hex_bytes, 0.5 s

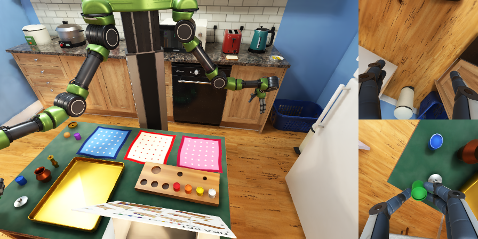R -715 639 332, 0 100 -1, 86 0 51, 21, tips 0 -20 144, 12 19 146, -12 18 147. L 579 761 1095, 0 100 0, -32 0 95, 126, tips 0 75 145, 12 -74 147, -12 -74 147. Base. Camera 1534, 0 63 78, 100 0 0

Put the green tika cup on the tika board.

69FCE3720800800666F3C800800800800800800800800800800800800800800800000800800800800800800800800800800800800
